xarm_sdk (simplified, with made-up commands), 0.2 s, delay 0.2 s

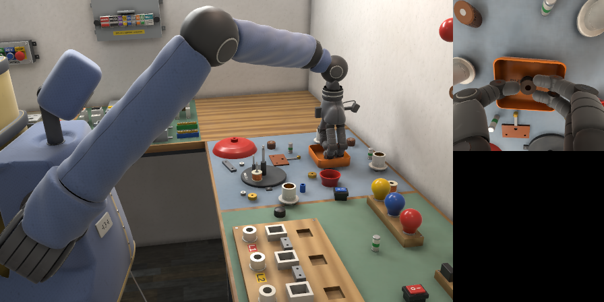R 788 234 23, 0 1 -100, 12 -99 -1, 21, tips 0 -26 158, 15 17 161, -15 18 160. Base. Camera 509 -975 571, -3 92 -40, 100 1 -4
arm.set_servo_cartesian([787.7, 233.5, 22.6, -179.6, -0.2, 6.9])
arm.set_gripper_position(118)
arm.move_thumb(0.0, -25.9, 157.9)
arm.move_index(15.2, 17.2, 160.7)
arm.move_middle(-15.2, 18.3, 160.4)
base.move(0.0, 0.0, 0.0)

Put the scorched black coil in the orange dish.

arm.set_servo_cartesian([787.7, 233.9, 37.7, -180.1, -0.2, 6.9])
arm.set_gripper_position(157)
arm.move_thumb(0.0, -28.9, 157.9)
arm.move_index(15.2, 22.3, 160.1)
arm.move_middle(-15.2, 22.3, 160.2)
